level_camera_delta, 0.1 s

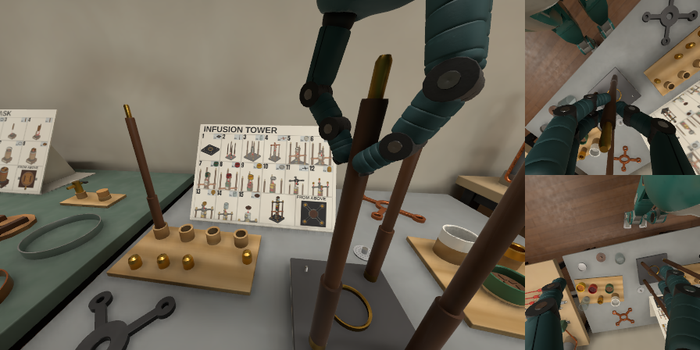R 329 -90 -37, 0 100 0, -96 1 27, 126, tips 0 -75 146, 12 74 147, -12 74 147. L 73 32 129, 1 100 -5, -61 5 79, 3, tips 0 11 144, 12 -10 146, -12 -8 145. Base. Head 15 23. Camera 1074, 0 39 92, 100 0 0

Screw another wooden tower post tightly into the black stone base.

R500500500t500500500i500500500m500500500 L499502500500500500497t500484492i500516493m500508497 B500500500 E500500
